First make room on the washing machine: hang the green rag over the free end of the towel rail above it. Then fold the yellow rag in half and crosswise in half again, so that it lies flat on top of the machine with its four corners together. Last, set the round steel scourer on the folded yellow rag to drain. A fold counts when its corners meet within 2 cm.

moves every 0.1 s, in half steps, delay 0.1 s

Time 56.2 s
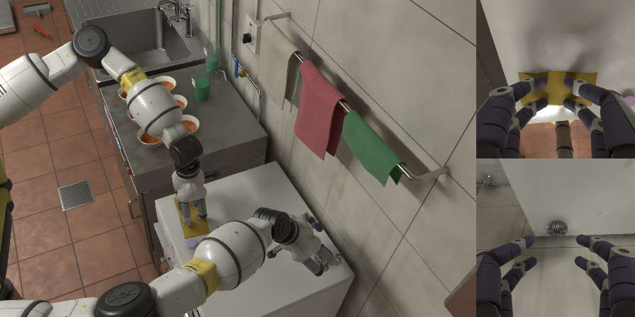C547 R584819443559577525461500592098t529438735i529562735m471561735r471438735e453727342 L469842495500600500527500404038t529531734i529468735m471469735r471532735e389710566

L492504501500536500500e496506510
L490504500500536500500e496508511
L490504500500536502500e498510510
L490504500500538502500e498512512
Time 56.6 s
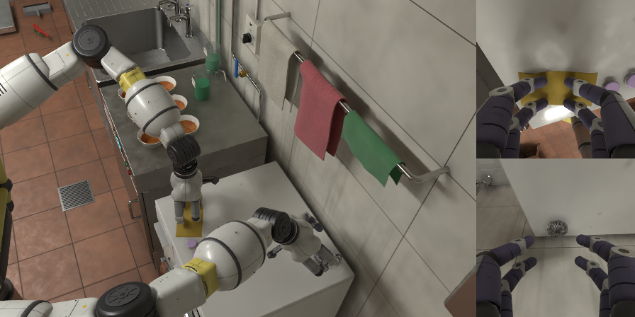C547 R585819443559577525461500592098t529438735i529562735m471561735r471438735e453727342 L468842495501600500500500400038t529532734i529468735m471469735r471532734e388711568

L492504501500536502500e498512510
L490504500500536502500e498512510
L490504500500536502500e498510510
L490504500500536502500e496506510
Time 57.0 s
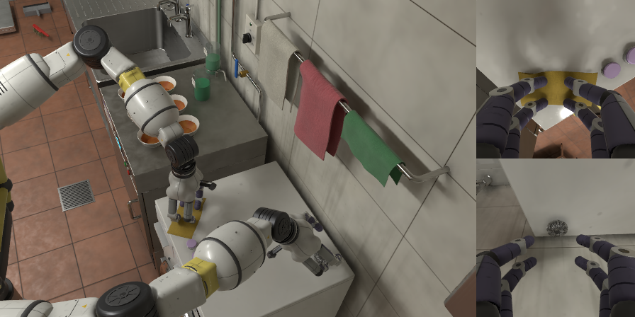C547 R585819443559577525461500592098t529438735i529562735m471561735r471438735e453727342 L466842495501600500470500405038t529532734i529468735m471469735r471532734e387713571

L490504500500536502500t501501501
L490504498500536502500
L492504499500536500500
L492506501500536500500
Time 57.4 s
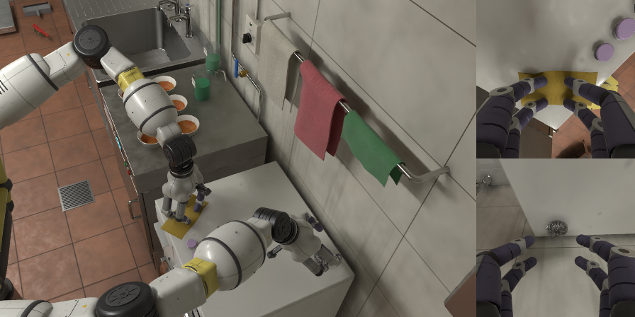C547 R585819443559577525461500592098t529438735i529562735m471561735r471438735e453727342 L464842495501600500448500414038t530532735i529468735m471469735r471532734e387715573

L490504500500536502500
L489504502502536502500t499502500
L490506500502538502500
L490504500500538502500e499506504
